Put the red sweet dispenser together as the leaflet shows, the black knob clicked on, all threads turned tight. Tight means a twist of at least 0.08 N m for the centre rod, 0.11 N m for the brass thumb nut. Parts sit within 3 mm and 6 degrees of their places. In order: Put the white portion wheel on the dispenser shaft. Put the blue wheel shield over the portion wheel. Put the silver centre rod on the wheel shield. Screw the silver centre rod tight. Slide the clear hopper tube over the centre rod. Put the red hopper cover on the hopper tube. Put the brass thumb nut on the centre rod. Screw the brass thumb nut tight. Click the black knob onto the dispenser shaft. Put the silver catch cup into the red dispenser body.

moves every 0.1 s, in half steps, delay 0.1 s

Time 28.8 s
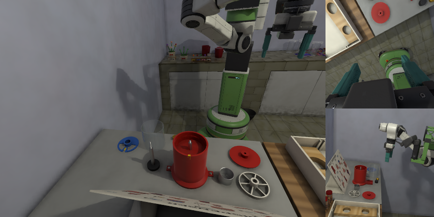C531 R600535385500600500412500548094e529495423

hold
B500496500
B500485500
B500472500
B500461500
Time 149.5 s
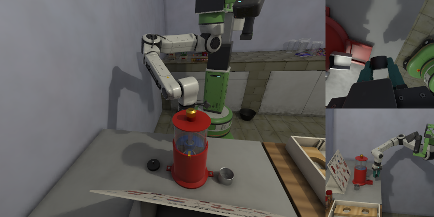C531 R518616385493600496458501591035e483521450

R499480473473430536500
R502480468468430533500
R505478465464432529500
R510480461463436521500
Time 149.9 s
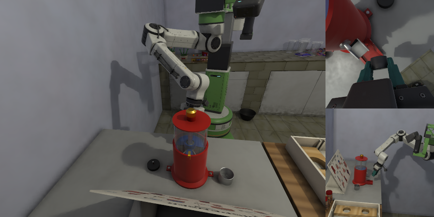C531 R518612379477591466418500557035e484513450

R511486459466444516500
R508492465473458509500
R505496476483474505500
R500498489491488503500
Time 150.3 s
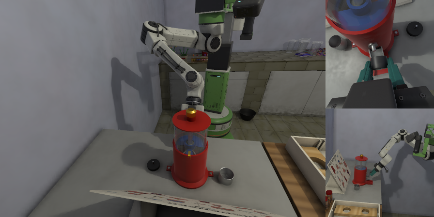C531 R520609371486578439403500523035e482514454

R502500496
hold
hold
hold
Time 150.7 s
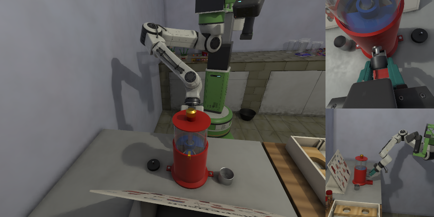C531 R521609370487577437402500520035e482514454

R499498496
R499498490
R498500489
R499500490
R499500490
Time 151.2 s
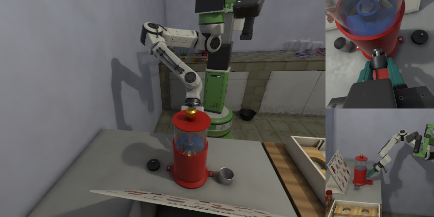C531 R520609368487577437402500520035e483514453

R498498489
R496498490
R497498491
hold
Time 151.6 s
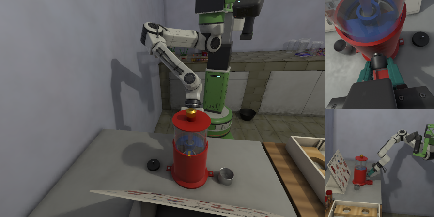C531 R520609366487577437402500520035e483514452

hold
hold
R499498493
R498498489
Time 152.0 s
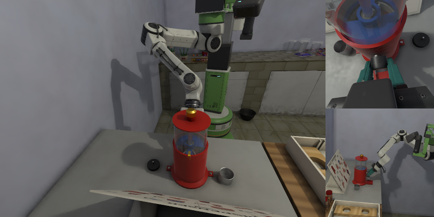C531 R520609365487577438402500520035e483514451

R496498484
R495498480
R495498480
hold
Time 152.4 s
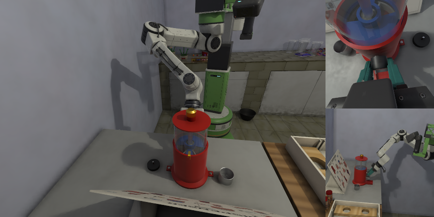C531 R520609365487578439402500520035e484514451

hold
R496498487
R497498494
R500498500
R501498504
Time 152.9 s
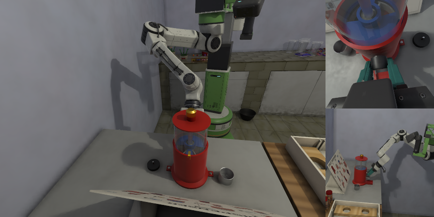C531 R520609365487577438402500520035e484514451

R501498504
hold
hold
R501498501
R500498500500500500515
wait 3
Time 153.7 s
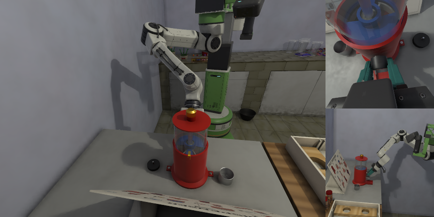C531 R520609365487577438402500520035e484514451

hold
hold
hold
hold
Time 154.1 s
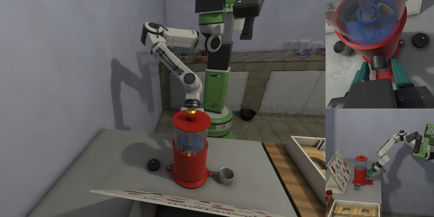C531 R519609365487577437402500520050e483514451

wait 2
R502500514
R509500530500500500524
R526498542500508500500
R543500542500518500500
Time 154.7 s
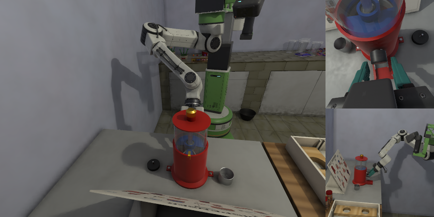C531 R522609371486577438403500522050e482515453

R566502523500534500500
R585502497500552500500
R590502467499566501500
R582502445499576501500
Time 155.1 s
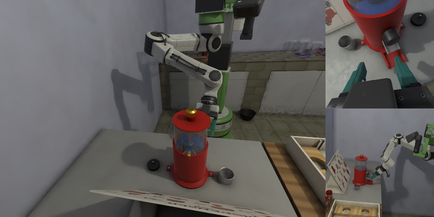C531 R538610371465577446416500555074e491527434

R572504430500582500500
R559504423501582501500
R542506419501572501500
R529506417499562501500
